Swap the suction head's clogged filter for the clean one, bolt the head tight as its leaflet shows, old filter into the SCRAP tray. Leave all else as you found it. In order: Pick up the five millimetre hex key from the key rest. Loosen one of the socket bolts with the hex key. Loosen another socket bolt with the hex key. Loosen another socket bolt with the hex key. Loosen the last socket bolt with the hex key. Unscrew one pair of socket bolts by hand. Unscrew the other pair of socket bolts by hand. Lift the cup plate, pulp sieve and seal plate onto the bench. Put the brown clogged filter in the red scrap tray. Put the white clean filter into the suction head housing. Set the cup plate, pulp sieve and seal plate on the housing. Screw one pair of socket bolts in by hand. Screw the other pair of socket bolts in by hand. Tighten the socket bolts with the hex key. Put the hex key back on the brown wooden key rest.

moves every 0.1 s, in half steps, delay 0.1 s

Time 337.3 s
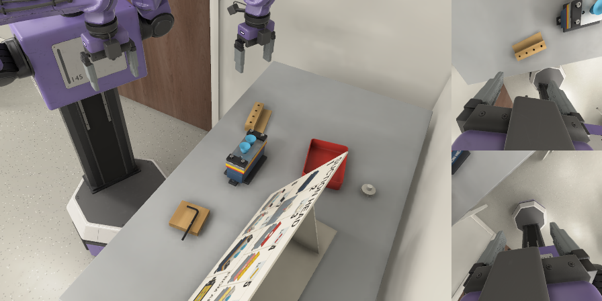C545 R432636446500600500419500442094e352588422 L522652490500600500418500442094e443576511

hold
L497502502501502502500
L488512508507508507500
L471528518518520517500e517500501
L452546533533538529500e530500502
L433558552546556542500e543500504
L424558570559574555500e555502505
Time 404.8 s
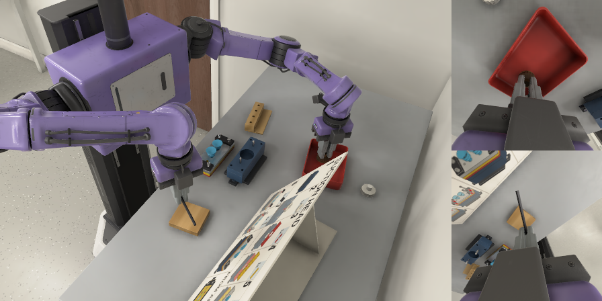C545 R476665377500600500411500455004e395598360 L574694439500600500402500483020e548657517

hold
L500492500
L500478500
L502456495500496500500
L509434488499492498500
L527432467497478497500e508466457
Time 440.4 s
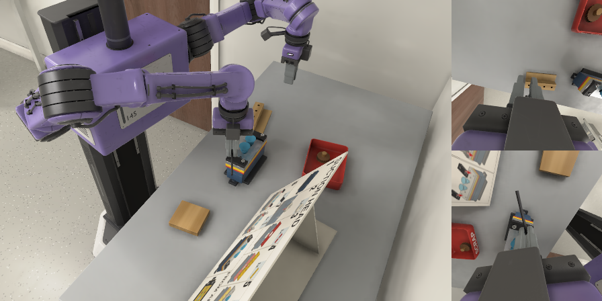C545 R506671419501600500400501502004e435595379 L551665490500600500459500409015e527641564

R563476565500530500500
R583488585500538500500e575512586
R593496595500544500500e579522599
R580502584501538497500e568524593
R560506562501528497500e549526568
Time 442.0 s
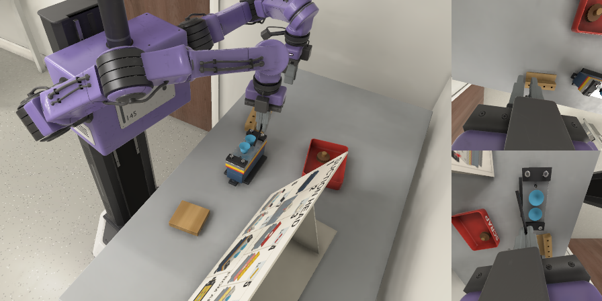C545 R527669440500600500406500533004e453600401 L551665490500600500459500409015e527641564

R500518500
R500516500
R500512500
R499510498
hold
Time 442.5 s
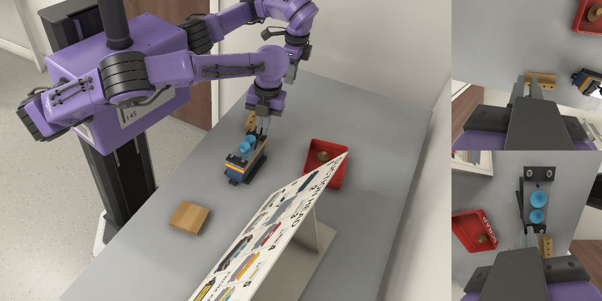C545 R527672440500600500405500532004e454601401 L551665490500600500459500409015e527641564

hold
hold
R498502501498518501500
R496502501498542501500
R493502505498574501500
R491502505500598500500
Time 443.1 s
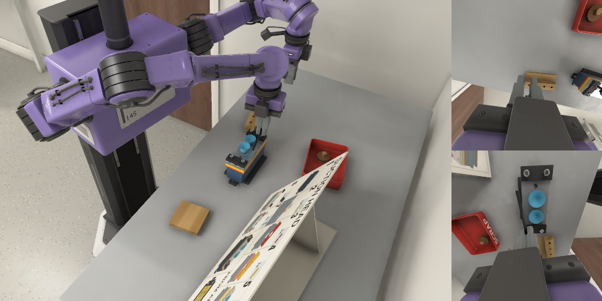C545 R527672440500600500407500536004e454601401 L551665490500600500459500409015e527641564

R492504507500614500500e492484513
R493504509500618500500
R494504508500598500500
R500500500500492500500
hold
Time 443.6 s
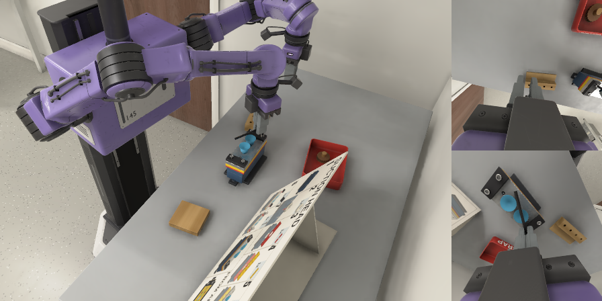C545 R525672441500600500457500590005e453599403 L551665490500600500459500409015e527641564

hold
hold
hold
R500492500
R499484498
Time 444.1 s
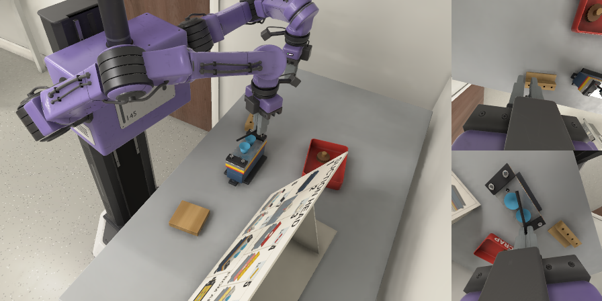C545 R525672441500600500442500581004e453599402 L551665490500600500459500409015e527641564

R493472486500498500500
R483466470500496500500
R463472437500492500500
R447482408500488500500e442468431
R436492389500484500500e431470418
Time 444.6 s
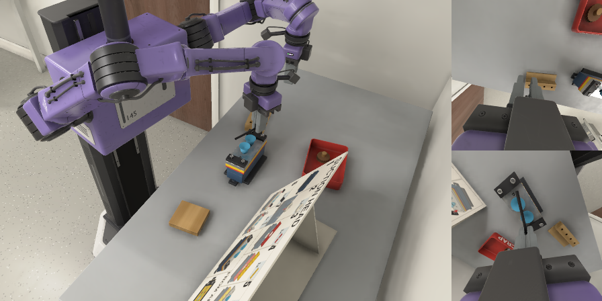C545 R523668437500600500440500580004e450597399 L551665490500600500459500409015e527641564

R436496389501484502500e429476423
R449502414501488502500
R467508442499492503500
R483512470
R493510487
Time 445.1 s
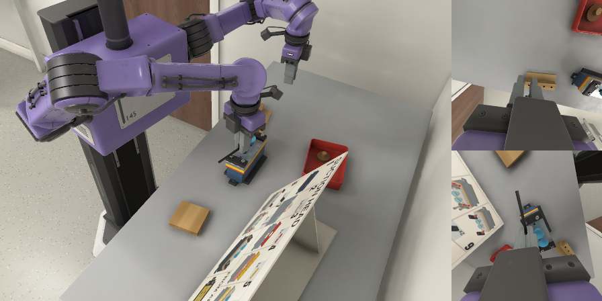C545 R512667417500600501433500574004e437592384 L551665490500600500459500409015e527641564

hold
hold
hold
R500502500502494499500
R502506499502490499500
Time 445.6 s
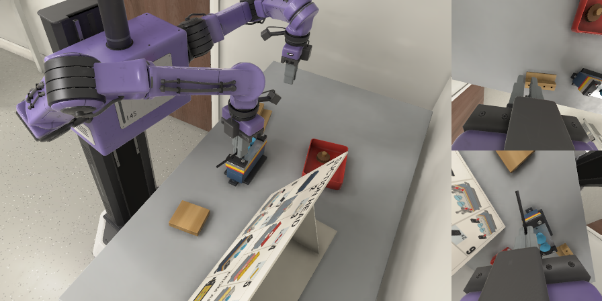C545 R511668415500600500432500573004e437592383 L551665490500600500459500409015e527641564

R502512499502490499500
R500516500
R500518500
R500516500
R500514500
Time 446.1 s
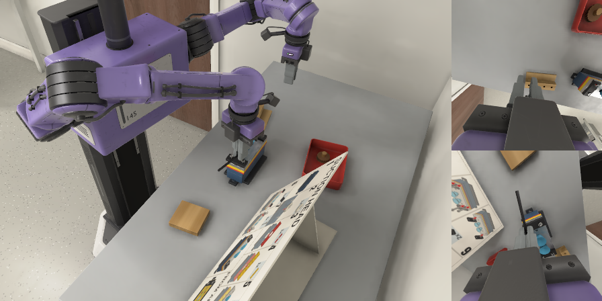C545 R511671415500600501429499570004e437594382 L551665490500600500459500409015e527641564

R500510500
R500508500
R500506500
hold
hold
R498502501500518500500
